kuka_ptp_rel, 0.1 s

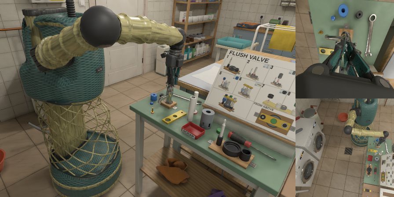R joints 116 23 73 110 111 78 -66, 628 63 160, 0 -1 -100, 55 83 -1, 8. Torso joints 516. Camera 880 -894 587, -33 81 -48, 92 40 3

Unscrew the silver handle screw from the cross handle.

PTP_REL {A1 -0.93, A2 -0.14, A3 1.06, A4 -0.28, A5 -0.64, A6 1.01, A7 -11.05}
GRIP(5.2)
